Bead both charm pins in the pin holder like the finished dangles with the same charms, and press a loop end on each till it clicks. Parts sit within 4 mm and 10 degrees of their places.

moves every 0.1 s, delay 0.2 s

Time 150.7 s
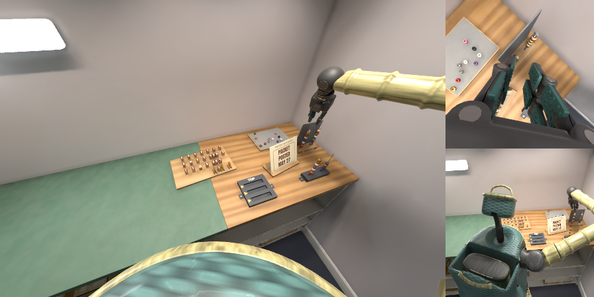C542 R620600417529592527568500426025e660533293

R480505536500519500500
R480506535501519500500
R481508533501519499500
R484511529501518499500
R486515524501518500500
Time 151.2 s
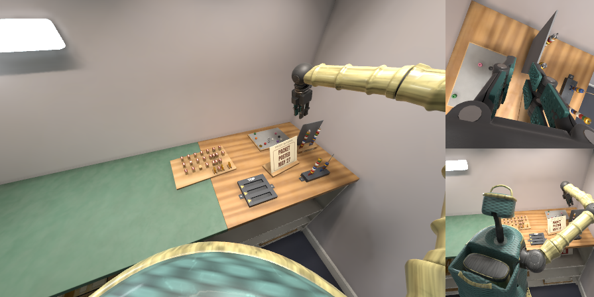C542 R610603436537592515538500407025e639532317

R490522518500518500500
R493529513500518499500
R496536507501519499500
R498542501501519500500
R501545496500519500500e492530512
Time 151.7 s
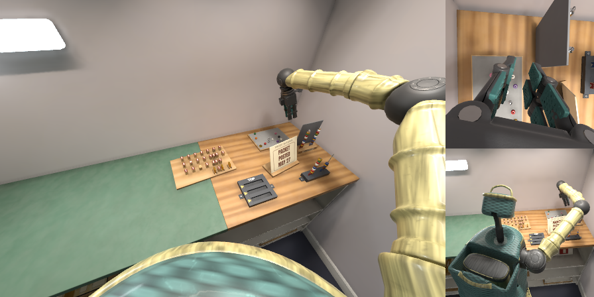C542 R604615447541591501504499400025e621540333

R502546495500518500500
R502546495501517500500
R502539495501515499500
R501530496500512500500
R500521497500509500500
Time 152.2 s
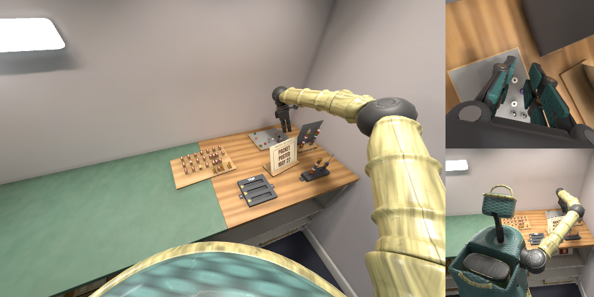C542 R605639445539591488470500405025e616555340

R500513499500505500500
R500505499500502500500
hold
hold
R499499500
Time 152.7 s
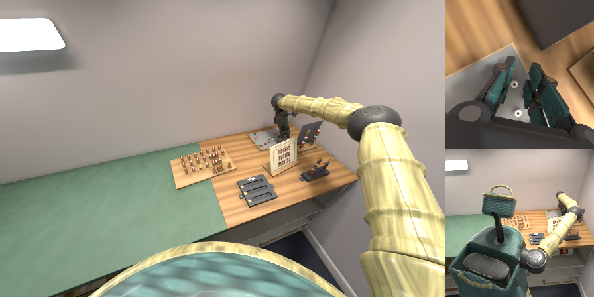C542 R605647444537591483459500409025e613562342

R499505501
R498514501
R498518501
R499516501
R500510500
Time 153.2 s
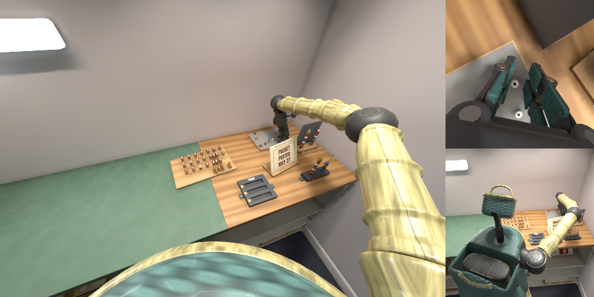C542 R605651445537591483459500409025e613563343

hold
hold
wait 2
R500500500500500500488
hold
hold
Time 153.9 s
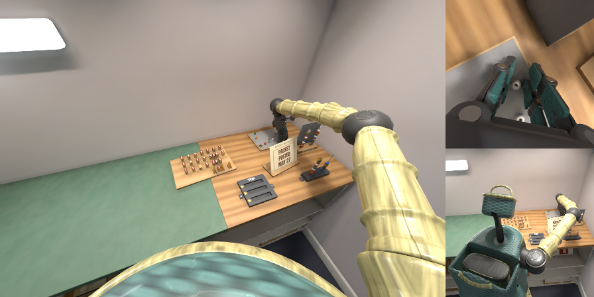C542 R605655445537591483459500409025e612566343

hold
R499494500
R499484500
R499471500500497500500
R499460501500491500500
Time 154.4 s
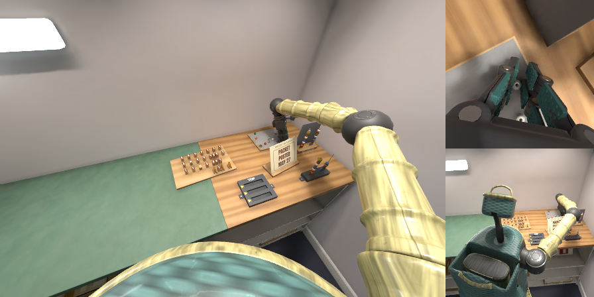C542 R605655445537591483459500409015e612565343

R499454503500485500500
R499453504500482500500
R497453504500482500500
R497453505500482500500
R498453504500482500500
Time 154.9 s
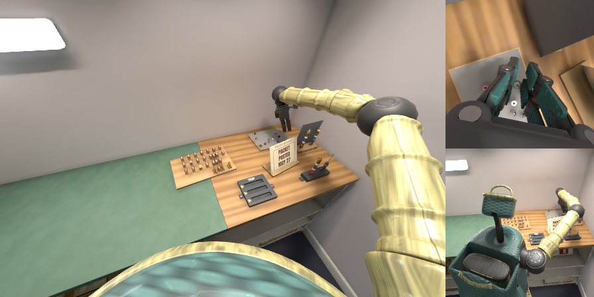C542 R605634446540591491478500403015e616552340

R499455502500482500500
R501460498499482500500
R504467493499482500500
R507474488500482500500
R510481483500482500500
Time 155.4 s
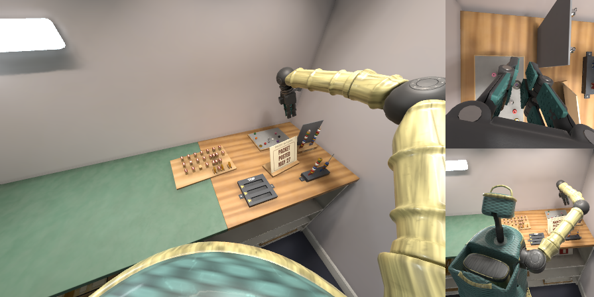C542 R604610447540591504511500401015e621539333

R513488478500482500500
R515494473500482500500
R517499469500482501500
R518502466499482501500
R519504465499482500500e540507461
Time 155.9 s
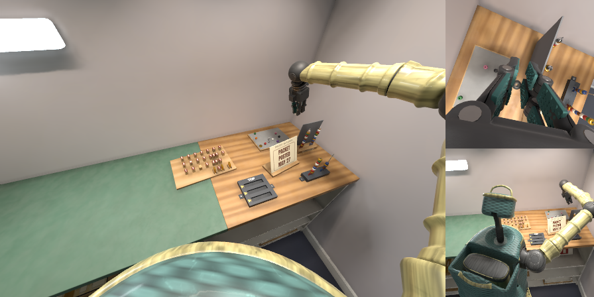C542 R610601437537591518545500410015e638531318

R519504465500482500500
R518504465500482501500
R518503464499482501500
R518503465499482500500
R518504465499482500500
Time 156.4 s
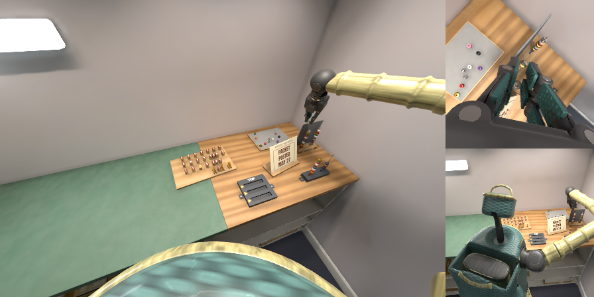C542 R620602418528591530572501431015e659535295

R518505465499482500500
R518508466500483500500
R517512467500482500500
R515515468499482501500
R514518470499483501500
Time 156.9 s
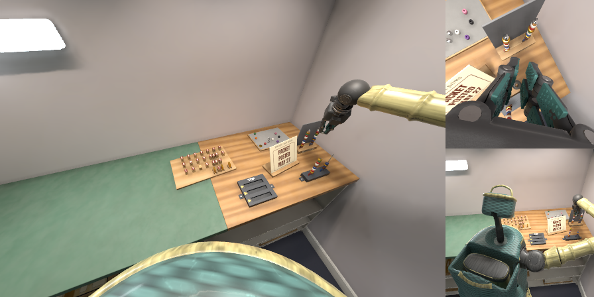C542 R630605399517591538591500459015e674542271

R513518473500484500500
R510515478500487500500
R506510485499491500500
R503506491499495500500
R501503496
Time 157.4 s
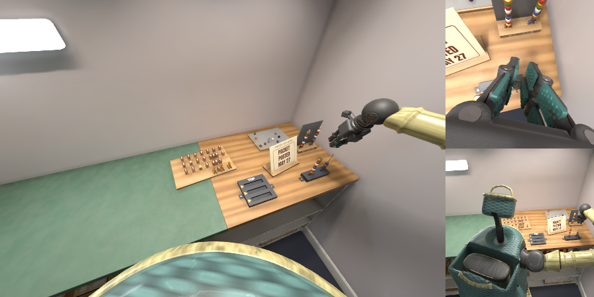C542 R637614384504591541599500488015e682553251

hold
hold
hold
R498505498
R498509496
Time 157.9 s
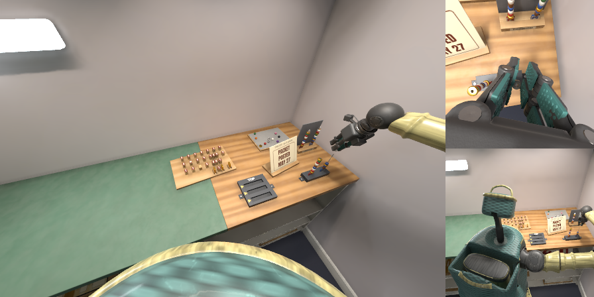C542 R639616382503591540600500493015e683555248

R499510496
R500507498
R500506500
R499507500
R499513500e501508501
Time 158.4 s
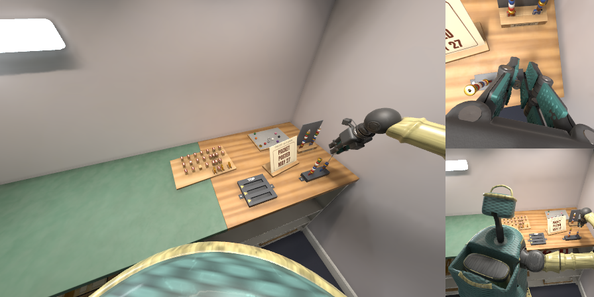C542 R638620380503591540600500493015e683557247

R499519500e501508501
R500525500
R499525500
R498521499
R499514499
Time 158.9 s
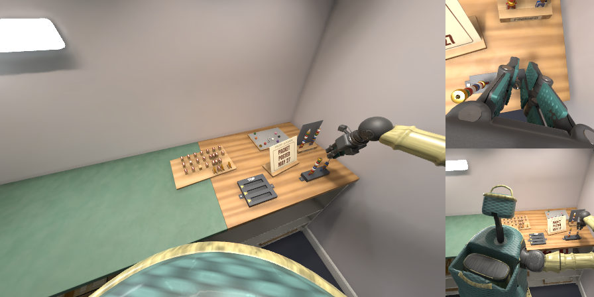C542 R638630381503592540600500493015e684559248

R500507499
hold
R499500500
hold
R499499500500500500510
hold
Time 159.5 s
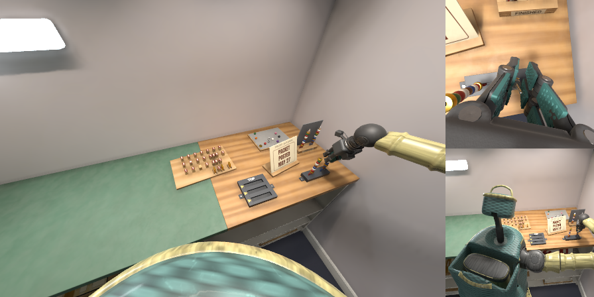C542 R638635380503591540600500493015e684560249

hold
hold
R499498500
R499489500
R499478500
R499465500
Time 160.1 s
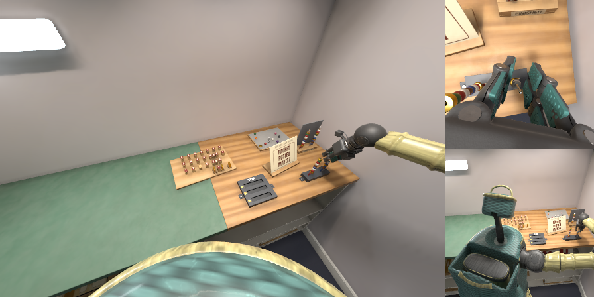C542 R638635380503591540600500493025e684560249

R498457502
R493459507500501500500
R487466514500503500500
R479470524500505499500
R471473531500506499500e486477540
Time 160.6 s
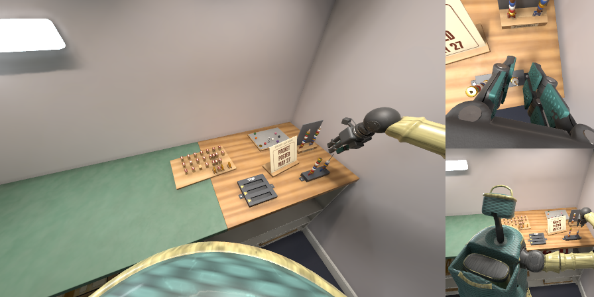C542 R637617382503591541600501492025e683556248

R467476535500506500500
R466481536500507500500
R466488538500507500500
R464497539500507500500
R463505539500507500500
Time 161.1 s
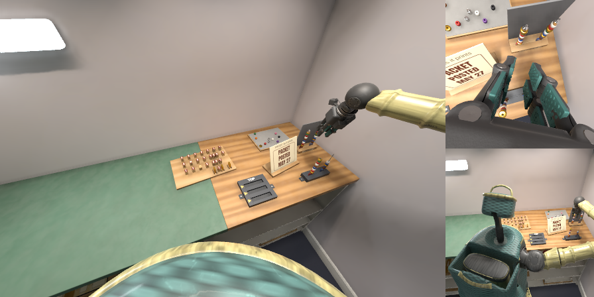C542 R623604398507591540598500481025e675543269

R464509539501507499500
R464510539501507499500e469496547
R464511538501506500500
R464511538501506500500
R464510538501507500500
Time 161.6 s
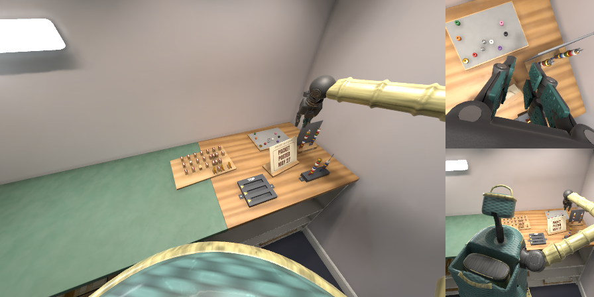C542 R604606419513592538595500468025e659536296

R464510538501507500500
R464510539501506500500
R464510539501506500500
R465511538501507500500
R466513538501507500500
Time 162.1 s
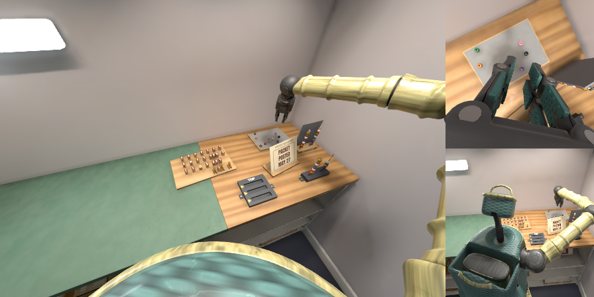C542 R585612440517592536590500457025e638536320

R467515537501507500500
R470524533501506499500
R475534527501505499500
R484544518
R493547510
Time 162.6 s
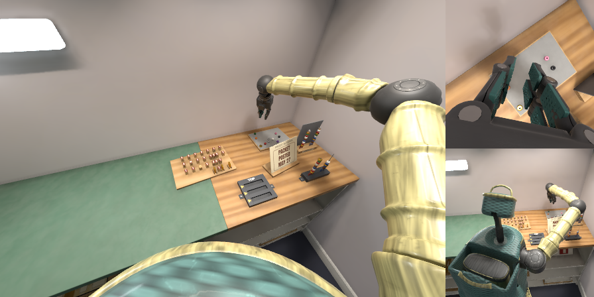C542 R567620460522592534584500446025e613543339

R499543504
R501536500
R501525499
R500517499
R500508500
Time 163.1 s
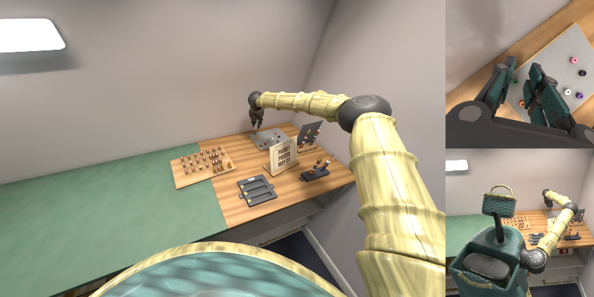C542 R562643466523591533583500444025e604556346

hold
hold
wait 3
R501500499
hold
hold
